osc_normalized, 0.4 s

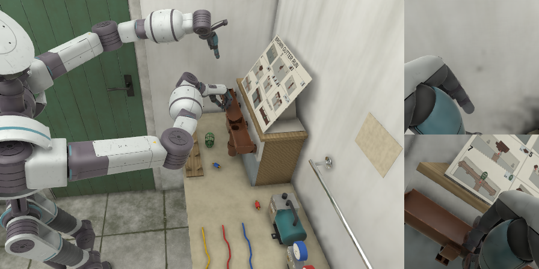R 905 119 278, 37 -12 -92, 87 -29 39, 0, tips 22 49 152, 33 67 155, 10 66 155. L 951 306 478, 31 -11 -95, -34 -94 0, 19, tips 22 -31 153, 22 -85 155, 8 -54 93. Base. Camera 239 -914 1161, 35 66 -66, 89 -45 2

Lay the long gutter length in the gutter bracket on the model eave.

[-0.003, -0.005, -0.023, 0.002, -0.006, 0.000, 1.00, 0.000, 0.000, 0.000, 0.000, 0.000, 0.000, 0.000, 0.000, 0.000, 0.000, 0.000, 0.000, 0.000, 0.000, 0.000, 0.68, 0.000, 0.000, 0.000, 0.000, 0.000, 0.000, 0.000, 0.000, 0.000, 0.000, 0.000, 0.000]
